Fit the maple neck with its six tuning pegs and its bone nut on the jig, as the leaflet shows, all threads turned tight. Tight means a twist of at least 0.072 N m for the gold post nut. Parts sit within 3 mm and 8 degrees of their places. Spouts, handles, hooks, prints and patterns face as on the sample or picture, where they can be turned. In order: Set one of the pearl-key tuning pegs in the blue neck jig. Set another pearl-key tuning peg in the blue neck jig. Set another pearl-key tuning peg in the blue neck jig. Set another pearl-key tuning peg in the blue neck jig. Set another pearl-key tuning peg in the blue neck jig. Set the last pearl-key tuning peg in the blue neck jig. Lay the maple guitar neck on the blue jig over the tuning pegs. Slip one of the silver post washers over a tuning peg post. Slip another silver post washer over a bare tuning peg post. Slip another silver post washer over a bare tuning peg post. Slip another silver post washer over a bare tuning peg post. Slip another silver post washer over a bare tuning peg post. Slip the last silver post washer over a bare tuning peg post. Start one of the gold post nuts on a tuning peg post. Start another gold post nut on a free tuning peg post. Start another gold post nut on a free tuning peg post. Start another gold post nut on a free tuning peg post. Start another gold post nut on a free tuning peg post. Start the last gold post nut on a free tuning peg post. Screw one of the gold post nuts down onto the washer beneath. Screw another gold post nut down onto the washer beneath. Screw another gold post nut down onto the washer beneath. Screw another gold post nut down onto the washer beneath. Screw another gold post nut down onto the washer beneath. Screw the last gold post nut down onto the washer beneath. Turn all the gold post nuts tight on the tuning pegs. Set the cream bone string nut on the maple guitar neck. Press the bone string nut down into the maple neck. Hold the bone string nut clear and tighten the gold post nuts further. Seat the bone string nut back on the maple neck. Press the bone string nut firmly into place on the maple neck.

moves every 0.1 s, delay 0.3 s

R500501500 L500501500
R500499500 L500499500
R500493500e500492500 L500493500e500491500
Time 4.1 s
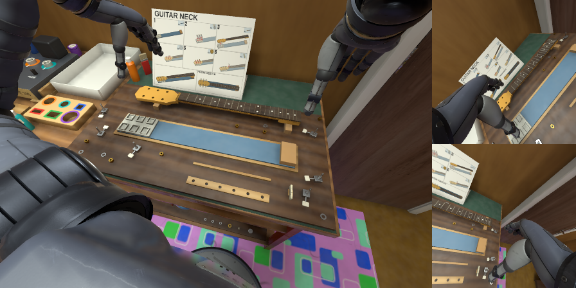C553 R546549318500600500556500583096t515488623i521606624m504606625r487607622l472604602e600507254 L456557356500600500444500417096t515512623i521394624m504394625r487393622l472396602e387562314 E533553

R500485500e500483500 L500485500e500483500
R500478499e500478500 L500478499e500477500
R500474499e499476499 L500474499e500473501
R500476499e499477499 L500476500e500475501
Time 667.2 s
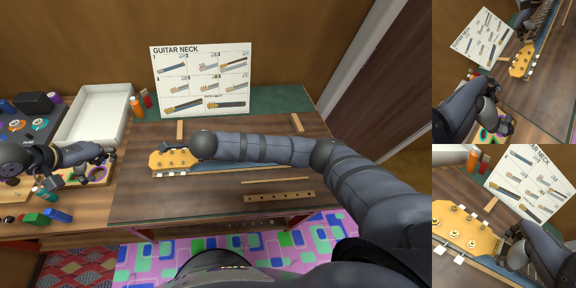C553 R487638343500600500494500600023t516521624i515573625m506545563r490543556l478542551e570596311 L415622318500600500448500415037t515488612i515418613m506456574r490460566l479461559e360554233 E491554

hold
hold
hold
hold
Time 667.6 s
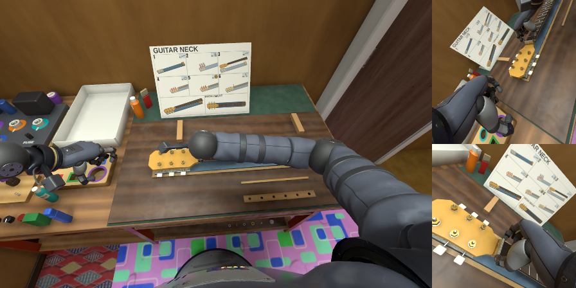C553 R487638343500600500494500600023t516521624i515573625m506545563r490543556l478542551e569596311 L415622318500600500448500415037t515488612i515418613m506456574r490460566l479461559e360554233 E491554

L500501500
hold
Ri502480495
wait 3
R500502499
hold
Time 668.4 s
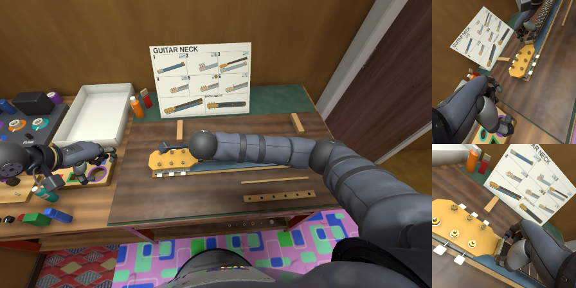C553 R487638343500600500494500600023t516521624i515573625m506545563r490543556l478542551e569596311 L415622318500600500448500415037t515488612i515418613m506456574r490460566l479461559e360554233 E491554

hold
Rt500519495
hold
Rt500514497i502484497
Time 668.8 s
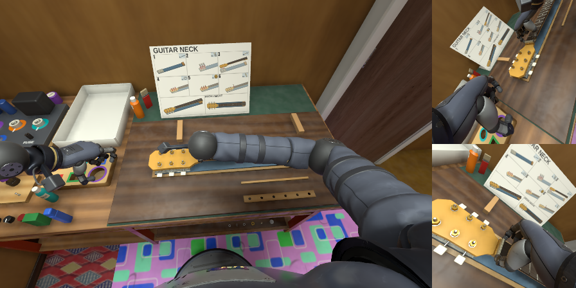C553 R486639342500600500494500600023t516521624i515573625m506545563r490543556l478542551e569596311 L415622318500600500448500415037t515488612i515418613m506456574r490460566l479461559e360554233 E491554

R501501500t501505499i501495499
Rt501499500i500501500
Rt501498500i500502500
R500501500t500497500i500503500
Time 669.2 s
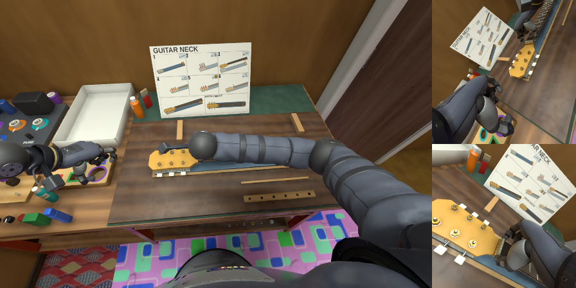C553 R486639342500600500494500600023t515521624i515574625m506545563r490543556l478542551e569596311 L415622318500600500448500415037t515488612i515418613m506456574r490460566l479461559e360554233 E491554

Rt500496500i500504500
Rt500493500i500506500m500499505r500498503l501498503
Rm500498507r500499503l500499503
Rt499496500m500498508r500498506l500499504
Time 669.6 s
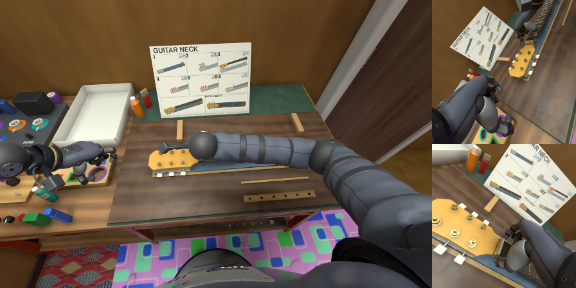C553 R487639342500600500494500600030t516517624i515578625m506545563r490543556l478542551e569596311 L415622318500600500448500415037t515488612i515418613m506456574r490460566l479461559e360554233 E491554

Rm500500506r500499504
Rm500501504r500500502
Rr500500502l500500502
R500500500r500500502
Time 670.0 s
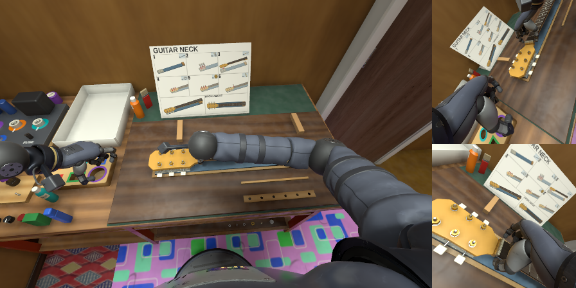C553 R487639342500600500494500600035t515512624i515582625m506543572r490541562l478541556e569596311 L415622318500600500448500415037t515488612i515418613m506456574r490460566l479461559e360554233 E491554

Rm500500501r500500502
R500500500r500500502l501500501
R500498500
R500494500
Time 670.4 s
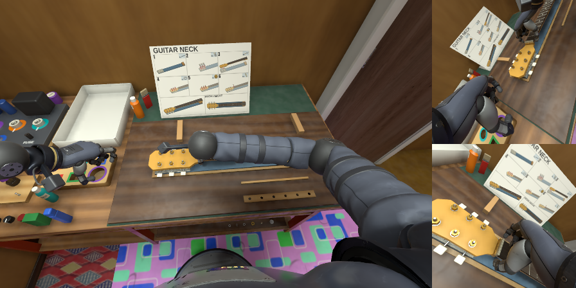C553 R486638342500600500494500600036t515511624i515582625m506544574r490541564l478540557e569596311 L415622318500600500448500415037t515488612i515418613m506456574r490460566l479461559e360554233 E491554

R500490500r500499501l500499501
R501487500
R500488499
R500492500
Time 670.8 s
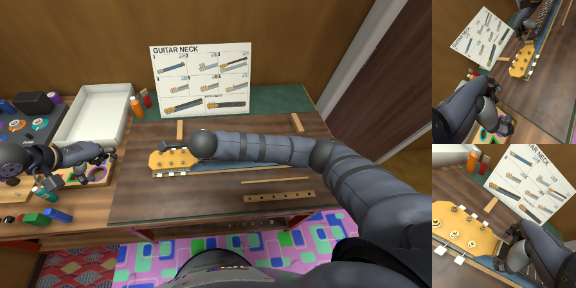C553 R486636342499600500494500600036t515511624i515582625m506544574r490541565l478540558e569596311 L415622318500600500448500415037t515488612i515418613m506456574r490460566l479461559e360554233 E491554

R500496500l501500501
hold
hold
hold
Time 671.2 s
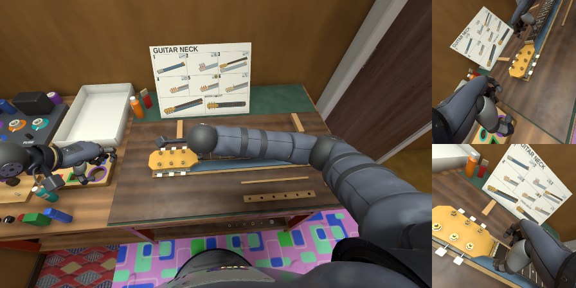C553 R486631342500600500494500600036t515511624i515582625m506544574r490540566l478539559e569594312 L415622318500600500448500415037t515488612i515418613m506456574r490460566l479461559e360554233 E491554

Rt505503501i500503500m500500501
Rt531519499i502519498m499499515r500500505l500499501
Rt551542486i506541488m497529545r498509535l499500516
Rt547561468i508546480m497582543r494551554l493521540
Rt517568456i509535480m499601512r492595529l483564536
Rt491553463i506518487m501574485r493587499l481579508
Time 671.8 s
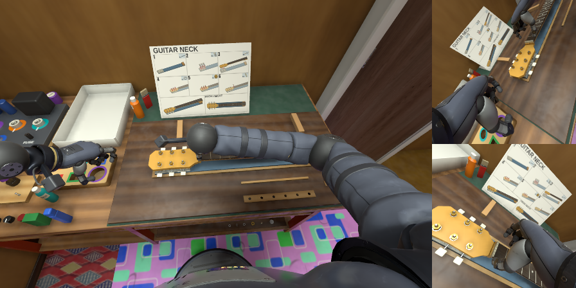C553 R486631342500600500494500600032t535521625i516595625m506542585r490539570l479539561e569594312 L415622318500600500448500415037t515488612i515418613m506456574r490460566l479461559e360554233 E491554

Rt485530479i504509492r499549482l486556488
Rt490510494i500501500m500507495l496518490
Rt497494506i494479516m499479513r502494504l499502498
Rt494479513i490445527m499431515r503453517l503480511
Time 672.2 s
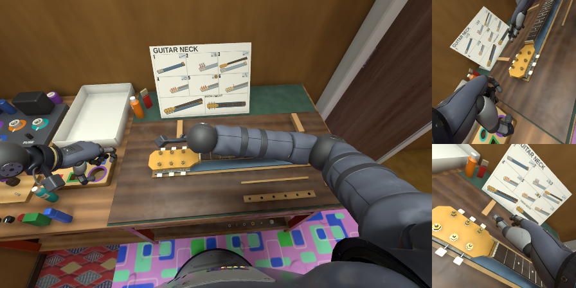C553 R486631342500600500494500600028t562600576i526639602m504647609r481636606l460614593e569594312 L415622318500600500448500415037t515488612i515418613m506456574r490460566l479461559e360554233 E491554

Rt483465512i493422520m501404481r506413495l511444508
Rt471456501i498432505m503426454r506417457l517427479
Rt472463493i501462497m502468455r504454451l514447461
Rt480476493m501494479l509481463
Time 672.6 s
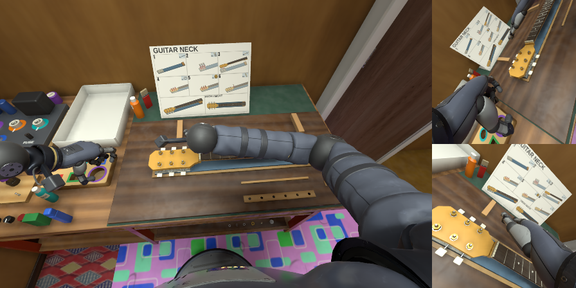C553 R486631342500600500494500600000t551583588i517588628m504576620r486586619l464591603e569594312 L415622318500600500448500415037t515488612i515418613m506456574r490460566l479461559e360554233 E491554

Rt491492497i500496499m500499493r501499492l503498483
Rt496498498r500500494l501500493
R501502500502500501500t498498499
R501503499504500502500
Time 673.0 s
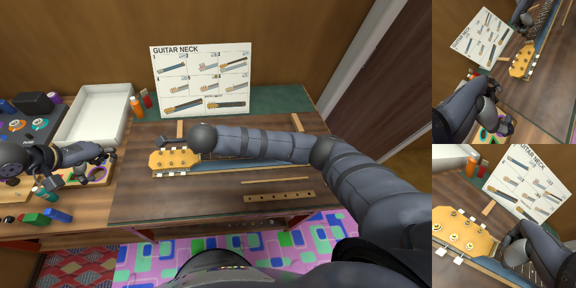C553 R486631342500600500494500600000t524547582i517550625m506544576r490540571l477538563e569594312 L415622318500600500448500415037t515488612i515418613m506456574r490460566l479461559e360554233 E491554

R501504498508500503500e507501498
R501504498512500504500
R501505498514500505500
R501506497515500506500
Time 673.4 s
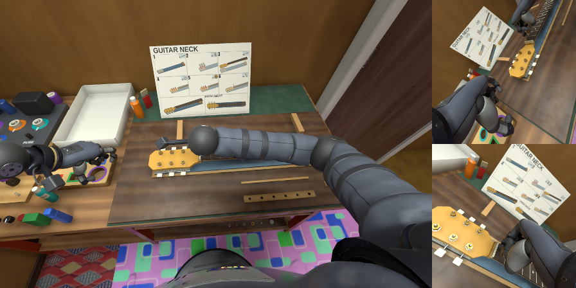C553 R487632342498600504494495600000t521545580i517548625m506544574r490540566l478538559e571595311 L415622318500600500448500415037t515488612i515418613m506456574r490460566l479461559e360554233 E491554

R502505497513500505500
R501504498510500504500
R501503499506500502500
R500502499503500501500
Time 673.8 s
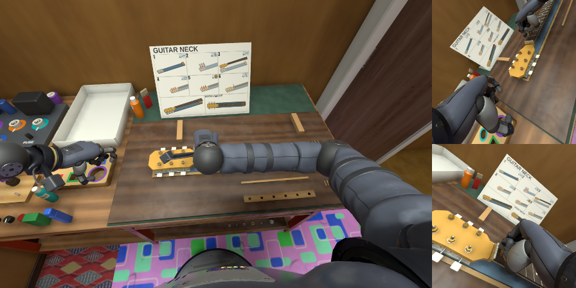C553 R487633342491596525495474597000t521545581i517548625m506544574r490540566l478538559e574598308 L415622318500600500448500415037t515488612i515418613m506456574r490460566l479461559e360554233 E491554

hold
hold
hold
R500503500
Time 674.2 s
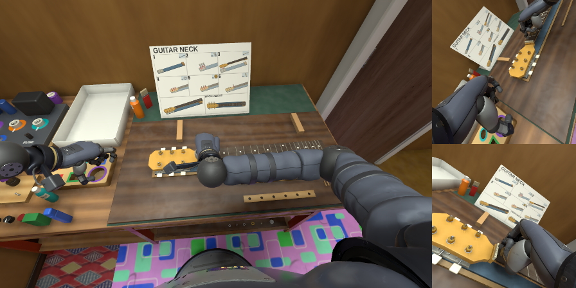C553 R487634342488594533496467594000t521545581i517548625m506544574r490540566l478538559e575599307 L415622318500600500448500415037t515488612i515418613m506456574r490460566l479461559e360554233 E491554

R500505500
R500505499
R500505499
R500505500
R501505500
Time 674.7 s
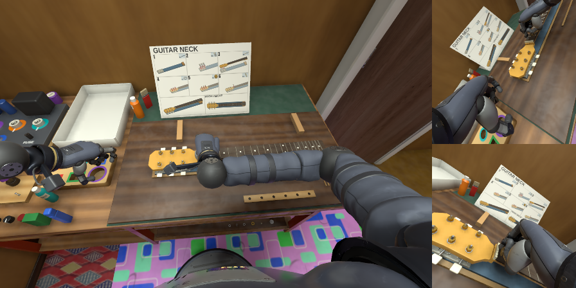C553 R487635342488594533496467594000t521545581i517548625m506544574r490540566l478538559e575600306 L415622318500600500448500415037t515488612i515418613m506456574r490460566l479461559e360554233 E491554

R501505500
R501507500
R501509500
R501512500
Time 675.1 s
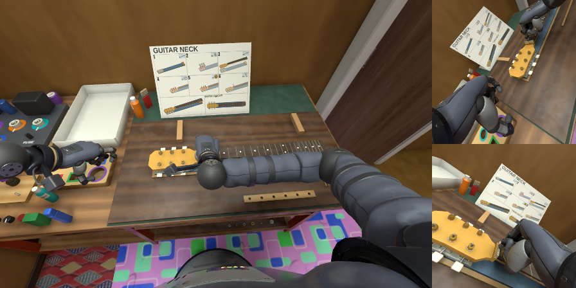C553 R487636342488594533496467594000t521545581i517548625m506544574r490540566l478538559e575600306 L415622318500600500448500415037t515488612i515418613m506456574r490460566l479461559e360554233 E491554

R501515500i500499500e499500500
R501518500e499501499
R501520501
R501521501
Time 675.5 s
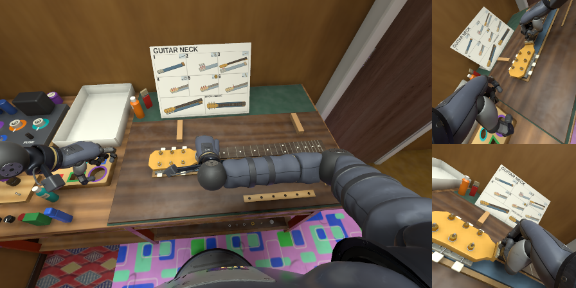C553 R486637342487593534496465594000t521545581i517549625m506544574r490540566l478538559e575600307 L415622318500600501448500415037t515488612i515418613m506456574r490460566l479461559e360554234 E491554

R501522501
R501523501i500499500
hold
hold
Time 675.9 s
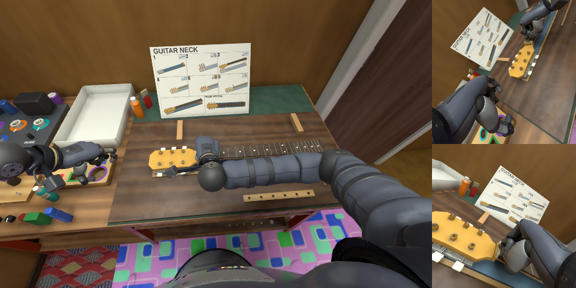C553 R486637343486593535496464593000t521544580i517549625m506544574r490540566l478538559e575601307 L415622319500600501448500415037t515488612i515418613m506456574r490460566l479461559e360554235 E491554

R501523502
Ri500497499
hold
hold
